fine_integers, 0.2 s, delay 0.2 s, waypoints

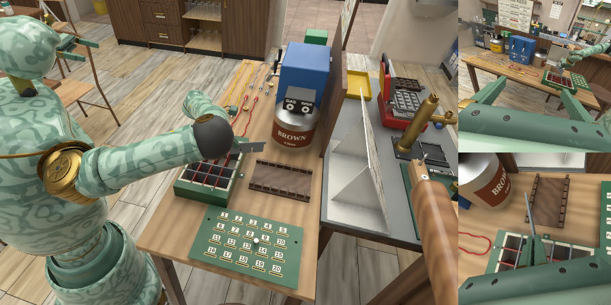R 568 -261 142, 47 -35 -81, -61 -80 -1, 3. L 377 362 332, 66 -72 -21, -74 -67 -1, 110. Base. Camera 73 -750 769, 50 52 -69, 73 -69 0
56754,-26107,14239,26752,-9063,8597,284,37688,36161,33161,19380,-8619,15661,11000,0,0,0

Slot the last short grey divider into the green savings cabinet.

53728,-19118,14239,24471,-12639,7786,0,37684,36208,33114,19371,-8618,15669,11000,6,8,9
